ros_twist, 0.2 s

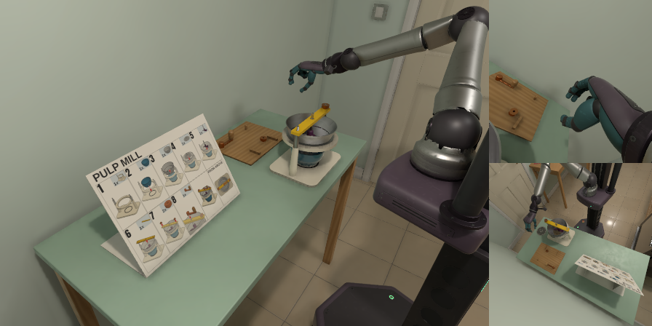R 679 -116 249, 42 12 -90, 86 25 44, 38, tips 15 20 124, 23 73 125, 6 73 125, -10 40 66, -22 39 59. Base. Camera -158 860 719, 64 -53 -56, -64 -77 1

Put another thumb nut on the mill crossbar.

twist: {linear: {x: 0.106, y: 0.152, z: -0.138}, angular: {x: -0.22, y: 0.50, z: 0.27}}
gripper: {position: 0.037}
thumb: {thumb_x: 0.000, thumb_y: 0.000, thumb_z: 0.000}
index: {index_x: 0.000, index_y: 0.000, index_z: 0.000}
middle: {middle_x: 0.000, middle_y: 0.000, middle_z: 0.000}
ring: {ring_x: 0.000, ring_y: 0.000, ring_z: 0.000}
little: {little_x: 0.000, little_y: 0.000, little_z: 0.000}
cmd_vel: {linear: {x: 0.000, y: 0.000}, angular: {z: 0.00}}
